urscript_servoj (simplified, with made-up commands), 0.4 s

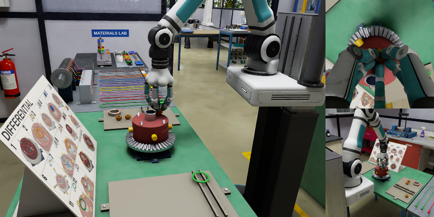R joints -19 20 117 0 44 -84, 497 152 150, -1 0 -100, -21 98 0, 18, tips 0 -17 146, 17 -5 147, 10 14 147, -10 14 147, -16 -6 146. Torso joints 693. Base. Camera 565 1079 513, -8 -92 -37, -100 8 2
servoj([-0.3317, 0.3498, 2.0375, 0.0049, 0.7596, -1.4581])
rq_move(226)
set_thumb([0.000, -0.017, 0.146])
set_index([0.017, -0.005, 0.147])
set_middle([0.010, 0.014, 0.147])
set_ring([-0.010, 0.014, 0.147])
set_little([-0.016, -0.006, 0.146])
set_torso([0.693])
set_base([0.000, 0.000, 0.0000])

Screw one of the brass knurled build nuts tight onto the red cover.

servoj([-0.3309, 0.3500, 2.0379, 0.0058, 0.7584, -2.3108])
rq_move(225)
set_index([0.017, -0.005, 0.146])
set_ring([-0.010, 0.014, 0.146])
set_base([0.000, 0.000, -0.0001])
